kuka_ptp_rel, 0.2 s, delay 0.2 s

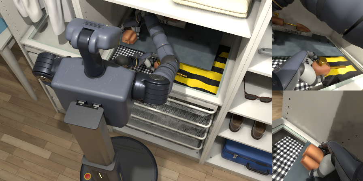R joints 50 5 -42 64 61 -76 -46, 591 37 999, 0 0 -100, 15 99 0, 73, tips 16 1 125, 20 90 125, 4 90 125, -13 89 121, -28 87 109. L joints 11 6 -49 101 18 -39 62, 428 -169 978, -9 -83 -56, -99 12 -1, 46, tips 16 -16 124, 25 -76 125, 7 -78 125, -10 -43 56, -22 -42 51. Torso joints 844. Base. Camera -547 -356 2424, 48 16 -86, 26 -97 -4

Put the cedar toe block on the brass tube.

R: PTP_REL {A1 0.95, A2 1.75, A3 1.12, A4 5.29, A5 -0.02, A6 -3.12, A7 4.93}
R: GRIP(58.6)
L: PTP_REL {A1 -0.03, A2 -0.05, A3 -0.01, A4 0.02, A5 -0.09, A6 -0.04, A7 0.01}
L: GRIP(31.2)
